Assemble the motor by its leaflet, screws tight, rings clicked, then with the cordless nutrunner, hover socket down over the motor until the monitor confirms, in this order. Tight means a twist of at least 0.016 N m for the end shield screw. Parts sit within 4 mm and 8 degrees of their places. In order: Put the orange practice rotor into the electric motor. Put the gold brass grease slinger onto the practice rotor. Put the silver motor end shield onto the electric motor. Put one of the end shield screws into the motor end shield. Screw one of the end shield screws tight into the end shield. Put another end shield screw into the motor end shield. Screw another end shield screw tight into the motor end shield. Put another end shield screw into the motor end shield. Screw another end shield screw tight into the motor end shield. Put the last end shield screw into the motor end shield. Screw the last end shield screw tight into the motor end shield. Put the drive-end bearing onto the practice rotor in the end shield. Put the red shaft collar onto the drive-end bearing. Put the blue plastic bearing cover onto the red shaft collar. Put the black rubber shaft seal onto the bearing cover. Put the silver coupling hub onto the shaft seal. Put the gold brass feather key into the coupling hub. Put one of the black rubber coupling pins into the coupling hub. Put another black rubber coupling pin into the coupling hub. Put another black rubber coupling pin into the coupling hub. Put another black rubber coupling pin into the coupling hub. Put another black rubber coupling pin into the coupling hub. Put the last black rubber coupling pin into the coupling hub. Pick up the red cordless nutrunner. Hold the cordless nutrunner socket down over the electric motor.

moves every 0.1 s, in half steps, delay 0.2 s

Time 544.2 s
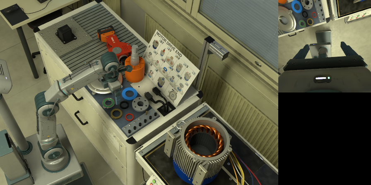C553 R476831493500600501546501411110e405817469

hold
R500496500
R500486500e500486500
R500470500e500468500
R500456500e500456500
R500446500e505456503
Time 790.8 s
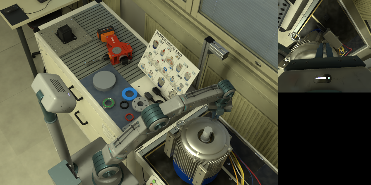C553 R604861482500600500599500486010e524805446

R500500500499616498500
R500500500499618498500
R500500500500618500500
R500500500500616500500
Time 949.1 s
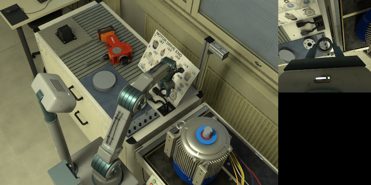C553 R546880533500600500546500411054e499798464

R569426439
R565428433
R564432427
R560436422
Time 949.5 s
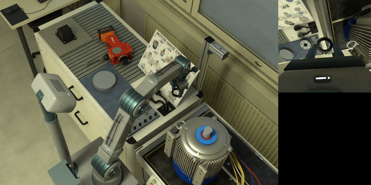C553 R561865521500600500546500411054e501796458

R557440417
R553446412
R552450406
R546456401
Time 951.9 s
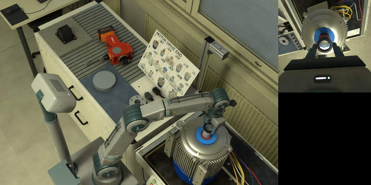C553 R589840454500600500546500411054e504792436

R500526500
R500526500
R500534500
R500542500
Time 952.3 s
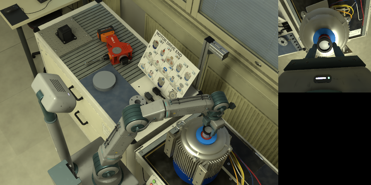C553 R589845454500600500546500411055e504792436

R500540500
R500534500
R500522500
R500512500
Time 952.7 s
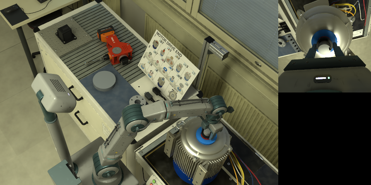C553 R589854454500600500546500411056e504792436

hold
hold
hold
R500500500500500500507
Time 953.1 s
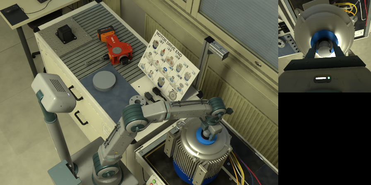C553 R589856454500600500546500411057e504792436

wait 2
R500500500
R500496500
R500488500
R500484500
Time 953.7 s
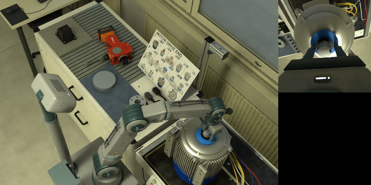C553 R589856454500600500546500411064e504792436

R499488498
R500494500
R500496500
hold
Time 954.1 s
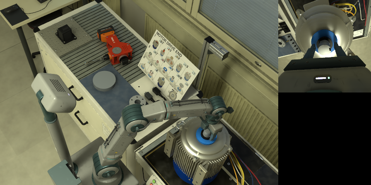C553 R589853454500600500546500411064e503792436

hold
R500500500500500500478
hold
hold
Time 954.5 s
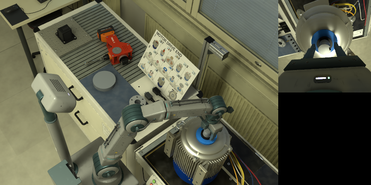C553 R589853454500600500546500411064e503792436

hold
R500502500
R500506500
R500512500
R500514500
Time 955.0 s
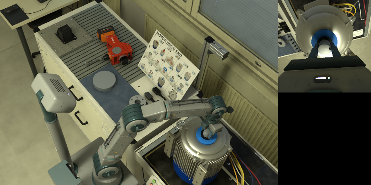C553 R589853454500600500546500411042e503792436

R500516500
R500520500
R500524500
R500526500
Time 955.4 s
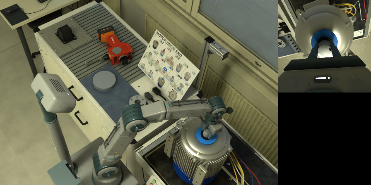C553 R589854454501600501546500411042e503792436

hold
hold
R499512498
R499500498
R499496498
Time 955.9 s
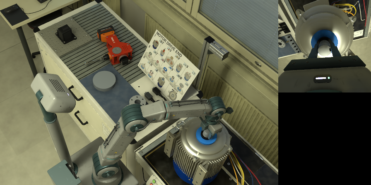C553 R589854454501600501546500411042e503792436

R499496498498500501522
R500496500
R501498502500500500500
hold
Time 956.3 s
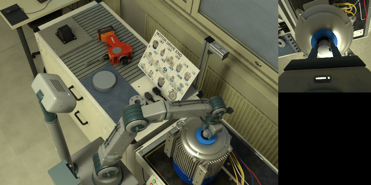C553 R589854453500600500546500411057e504792436

R500502500
R500508500
R500514500
R500512500
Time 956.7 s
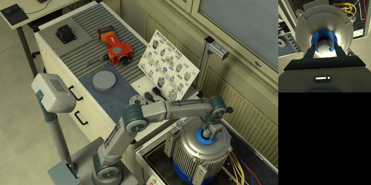C553 R589854454500600500546500411064e504792436

hold
R500502500
R500502500500500500490
hold
